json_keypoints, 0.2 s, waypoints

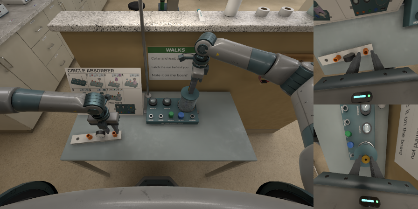R 615 -189 201, 0 0 -100, 98 -22 0, 31. L 420 241 76, 0 0 -100, 0 -100 0, 39. Base. Head 0 55. Camera 128 1 750, 57 0 -82, 0 -100 0
{"right": {"points": [615.5, -189.3, 320.7, 590.4, -183.6, 200.8, 639.9, -194.7, 200.7]}, "left": {"points": [419.6, 240.0, 196.3, 419.7, 211.1, 76.2, 419.7, 270.1, 76.5]}, "base": [0.0, 0.0, 0.000], "head": [0.002, 0.959]}

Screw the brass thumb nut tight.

{"right": {"points": [615.3, -189.4, 319.0, 585.0, -183.5, 199.1, 644.6, -195.2, 198.8]}, "left": {"points": [419.7, 240.4, 196.2, 419.8, 211.5, 76.1, 420.1, 270.5, 76.3]}, "base": [-0.5, -0.8, 0.000]}
